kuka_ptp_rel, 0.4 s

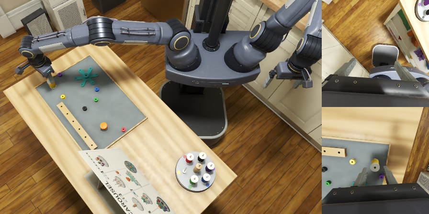R joints 63 48 -39 47 28 71 -52, 170 -787 86, 0 0 -100, -63 -77 0, 45. L joints -15 -4 2 114 -20 76 23, 318 204 294, 0 0 -100, 0 -100 0, 110. Torso joints 505. Base. Camera 874 -313 1185, -45 5 -89, 1 100 5

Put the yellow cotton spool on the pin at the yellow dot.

R: PTP_REL {A1 0.02, A2 0.30, A3 0.13, A4 0.30, A5 0.07, A6 -0.57, A7 -0.08}
